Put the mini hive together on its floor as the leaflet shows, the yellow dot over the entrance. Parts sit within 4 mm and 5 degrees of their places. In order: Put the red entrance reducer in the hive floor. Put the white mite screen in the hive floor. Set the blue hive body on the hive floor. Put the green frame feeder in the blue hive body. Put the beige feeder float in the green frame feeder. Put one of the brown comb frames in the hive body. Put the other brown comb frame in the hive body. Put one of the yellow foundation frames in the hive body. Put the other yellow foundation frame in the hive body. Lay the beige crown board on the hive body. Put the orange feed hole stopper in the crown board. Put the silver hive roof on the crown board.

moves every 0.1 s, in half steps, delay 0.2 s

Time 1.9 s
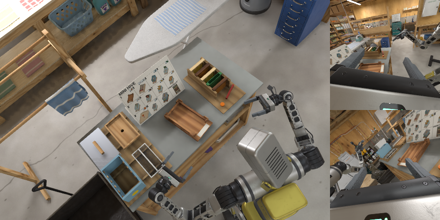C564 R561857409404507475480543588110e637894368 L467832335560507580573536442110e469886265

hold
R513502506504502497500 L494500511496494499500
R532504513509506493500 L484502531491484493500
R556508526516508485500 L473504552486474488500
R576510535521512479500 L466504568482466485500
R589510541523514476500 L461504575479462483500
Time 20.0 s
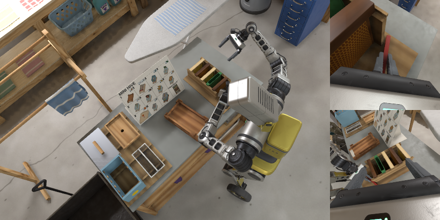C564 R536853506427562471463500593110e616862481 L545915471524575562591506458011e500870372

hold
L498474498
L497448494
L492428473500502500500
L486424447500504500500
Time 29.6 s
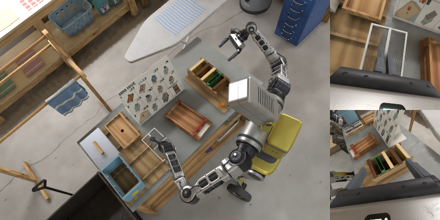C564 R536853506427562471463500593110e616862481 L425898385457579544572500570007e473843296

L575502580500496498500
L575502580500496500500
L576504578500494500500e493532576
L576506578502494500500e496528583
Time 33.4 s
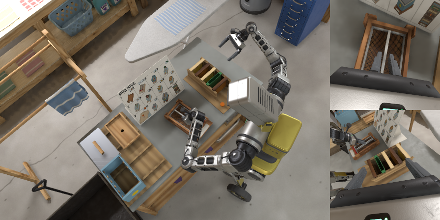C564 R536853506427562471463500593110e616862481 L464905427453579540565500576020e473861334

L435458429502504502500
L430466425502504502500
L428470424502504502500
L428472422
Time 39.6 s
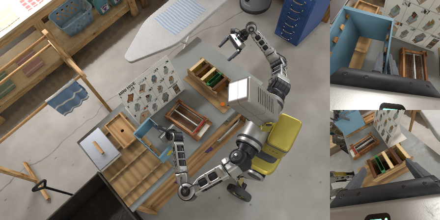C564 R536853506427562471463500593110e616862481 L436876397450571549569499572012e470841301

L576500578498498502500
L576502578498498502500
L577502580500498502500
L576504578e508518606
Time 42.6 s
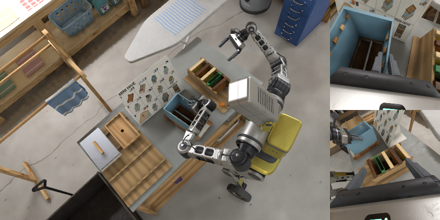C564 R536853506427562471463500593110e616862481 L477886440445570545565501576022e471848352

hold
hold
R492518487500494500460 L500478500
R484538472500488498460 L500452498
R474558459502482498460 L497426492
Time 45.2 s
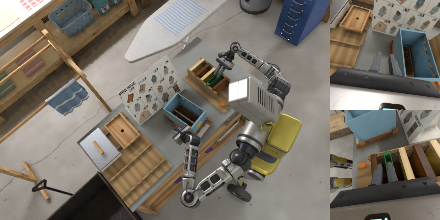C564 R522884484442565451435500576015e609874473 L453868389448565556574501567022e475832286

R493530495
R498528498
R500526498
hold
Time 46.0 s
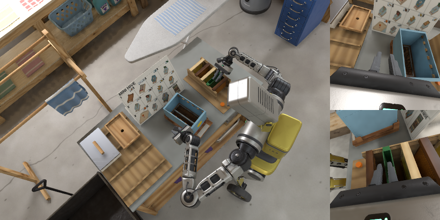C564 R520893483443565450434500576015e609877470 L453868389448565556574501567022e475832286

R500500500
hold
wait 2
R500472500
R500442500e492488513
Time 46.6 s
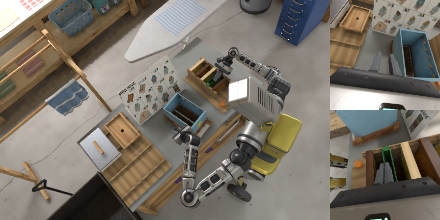C564 R520893483443565450434500576002e609877470 L453868389448565556574501567022e475832286

R498412500e485480522
R495398497e478472532 L500500500
R478398485e462470532
R457410470500496500500e444474529
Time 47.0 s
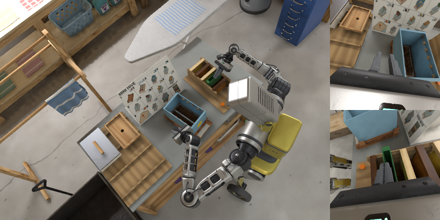C564 R520876482443565451435500576002e606873475 L453868389448565556574501567022e475832286

R434430453e426480519
R419448443500496500500e416484508 L500500500
R410462439498494502500e411488497
R408472437498494502500e410488491
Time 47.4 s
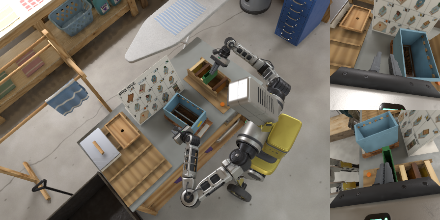C564 R510862475444566450433500574002e591868480 L453868389448565556574501567022e475832287

R408482437500494502500e413488485
R407486435500494500500e414484478
R407488435500494500500e415482472
R405492435500496502500
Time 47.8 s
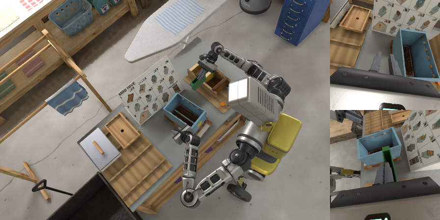C564 R490856461447566447429500571002e572865476 L453868389448565556574501567022e475832287

R405496435500496502500
R405498435500494502500
R412500440500494500500
R424502449500496500500
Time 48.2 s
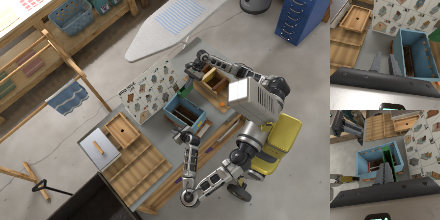C564 R470855447449566444426500567002e554859469 L453868389448565556574501567022e475832287

R444502462500498502500
R464502475
R482502488
hold
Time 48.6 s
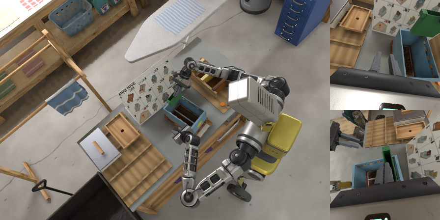C564 R455855437451566443424500565002e545853463 L453868389448565556574501567022e475832287

hold
hold
hold
hold
hold
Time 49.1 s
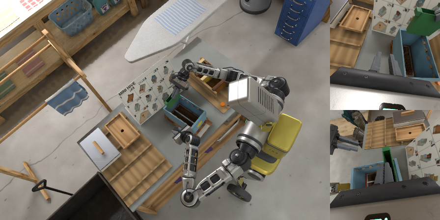C564 R454855436450565443424500565002e544853463 L453868389448565556574501567022e475832287

R500520502e503514493
R502542502e507526491
R502562500498498498500
R500572500
R500574500500500500500
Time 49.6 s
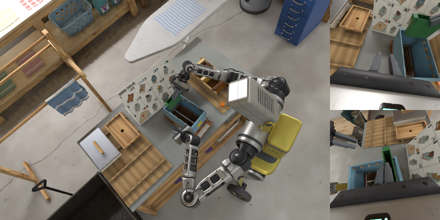C564 R454865436451565442424501565002e546858461 L453868389448565556574501567022e475832286

R500566500
R500548500
R500534500
R500526500
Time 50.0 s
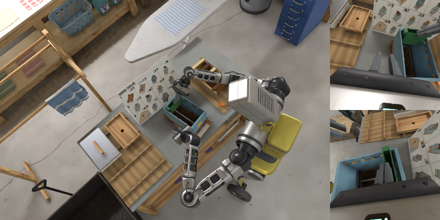C564 R454877436451565442424500565002e549863460 L453868389448565556574501567022e475832286

R500522500
R502520500
R502518500
R500512500
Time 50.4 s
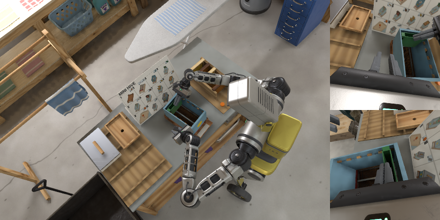C564 R454882436451565442424500565002e550865459 L453868389448565556574501567022e475832286

hold
hold
R500500500500500500510
hold
hold
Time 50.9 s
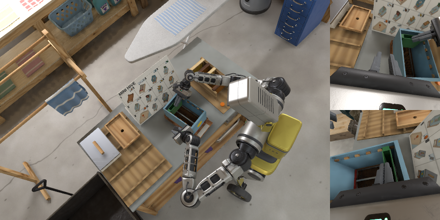C564 R454883436451565442424500565002e550866459 L453868389448565556574501567022e475832287

hold
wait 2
R500478500
R503454504
R514440524500502500500e500484516
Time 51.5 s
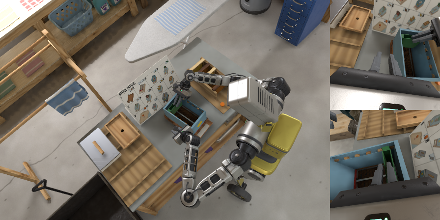C564 R454882436451565442424500565012e550865459 L453868389448565556574501567022e475832287

R527440549500504498540e510484527
R541448569500504498540e522486537
R548460580502504500540
R551472585502504500540
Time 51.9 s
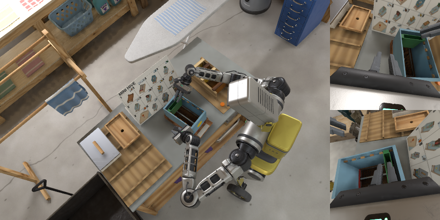C564 R459869445450566443425501567052e552862465 L453868389449565556574501567022e475832286

R552476589502504498540
R552482589502504498517
R552484589
R552488589500504498500e533486530
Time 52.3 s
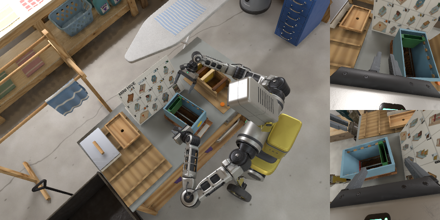C564 R469864462449567446427500569110e560859474 L453868389449565556574501567022e475832286

R552488589502506498500e530484526
R554490589e530480526
R554492591502504498500
R552494591502506498500
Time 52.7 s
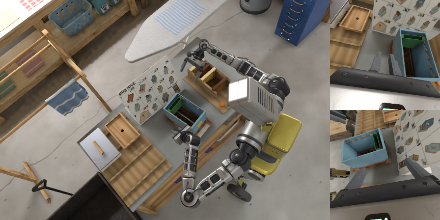C564 R480861481448568448430500571110e568855480 L453868389448565556574501567022e475832286

R551494587
R548496578502504498500
R540496567
R530498550502504498500
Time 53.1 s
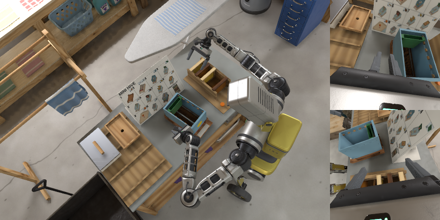C564 R492860500447569450432500573110e573849486 L453868389448565556574501567022e475832286

R519500534
R509500517
R503500506500500500500
hold
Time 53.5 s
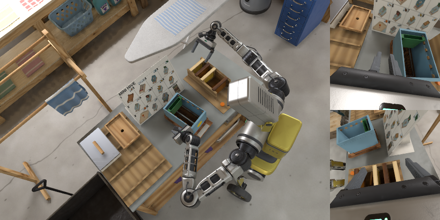C564 R497860510446569452434501575110e574845488 L453868389448565556574501567022e475832286

hold
L515492518502510500500
L530484538502520500517
L550488561500530500500
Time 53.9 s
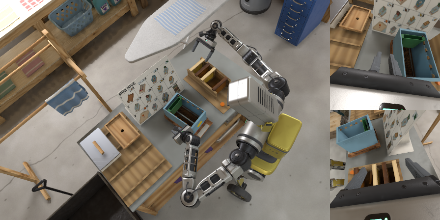C564 R497859510446569452433500575110e574845488 L454867391450564558576500565022e475832287

L564498579500538500500
L572506588500544500500
L574512588500546500500e472508569
L573514586500546500500e476510572
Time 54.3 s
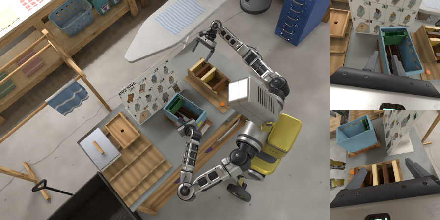C564 R497860510446569452434500575110e574845488 L469867409470564570592501539039e470835298

L573514586500546500500e479510576
L575516584500544498500
L575518584500544498500
L575518582500544500500
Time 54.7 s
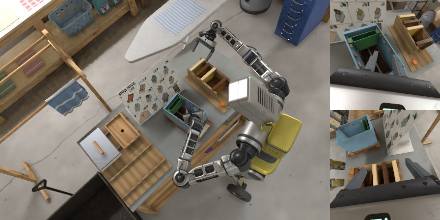C564 R497860510446569452434500575110e574845488 L485870427495565576600500506039e465838315

L573518582500546500500e497498589
L573520580500546500500e504496592
L573520580500544500500e510498594
L572522578500544500500
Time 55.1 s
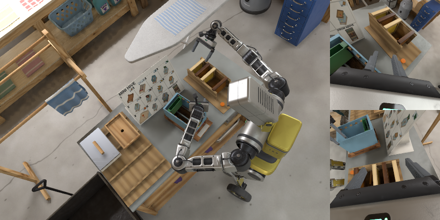C564 R497859510446569452433500575110e574845488 L499874443518565574597500476039e464838335

L570520579500544500500
R500500500 L570522579500544500500
L570522577500542500500
L563520568500538500500
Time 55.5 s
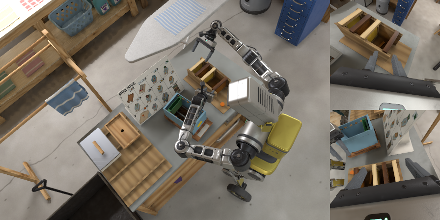C564 R497860510446569452433500575110e574845488 L516879462543565562582500443039e470841356

L553518559502534502500
L541514542502526500500
L526508526500516500500
L512504512500508502500
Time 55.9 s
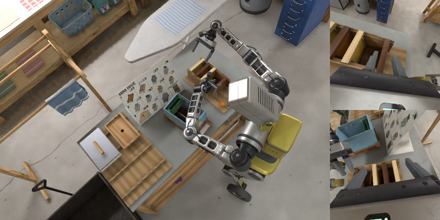C564 R497860510446569452433500575110e574845488 L527883474557565551567499426039e483845374

hold
L500500500500500500500
hold
L498500500
hold
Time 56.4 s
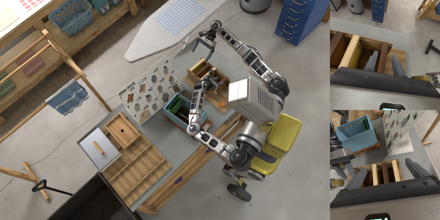C564 R497860510446569452433500575110e574845488 L528883475557565549565500424039e485845376

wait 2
L505516505
L510534511
L510540511
L507534505
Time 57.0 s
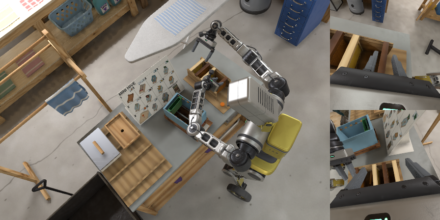C564 R497860510446569452433500575110e574845488 L529886476557565549565500424039e487847377

L502528502
L502524500
L500514500
L500506500
